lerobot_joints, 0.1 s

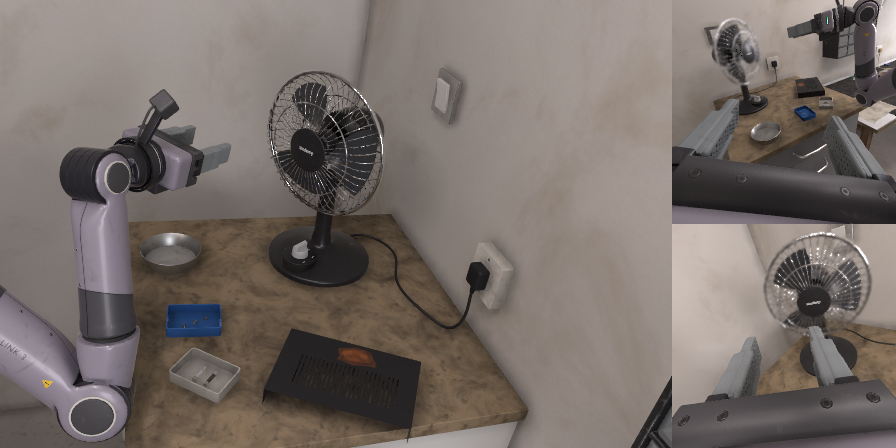R joints 20 41 37 141 -127 86 20, 412 -398 326, 99 4 -14, 2 -99 -13, 54. L joints 30 28 -20 143 -107 58 -19, 332 25 270, 28 -96 -7, -92 -25 -31, 94. Torso joints 390. Camera -234 -912 692, 79 35 -50, 47 -87 13
{"right_j1.pos": 20.3, "right_j2.pos": 41.1, "right_j3.pos": 36.9, "right_j4.pos": 140.9, "right_j5.pos": -126.6, "right_j6.pos": 86.4, "right_j7.pos": 19.8, "right_grip.pos": 57, "left_j1.pos": 30.5, "left_j2.pos": 27.7, "left_j3.pos": -20.3, "left_j4.pos": 142.7, "left_j5.pos": -107.4, "left_j6.pos": 58.2, "left_j7.pos": -19.1, "left_grip.pos": 100, "t1.pos": 390.2}

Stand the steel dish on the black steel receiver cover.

{"right_j1.pos": 22.4, "right_j2.pos": 42.0, "right_j3.pos": 23.9, "right_j4.pos": 137.5, "right_j5.pos": -137.0, "right_j6.pos": 86.2, "right_j7.pos": 26.8, "right_grip.pos": 27, "left_j1.pos": 30.5, "left_j2.pos": 27.7, "left_j3.pos": -20.3, "left_j4.pos": 142.7, "left_j5.pos": -107.4, "left_j6.pos": 58.2, "left_j7.pos": -19.1, "left_grip.pos": 100, "t1.pos": 390.2}
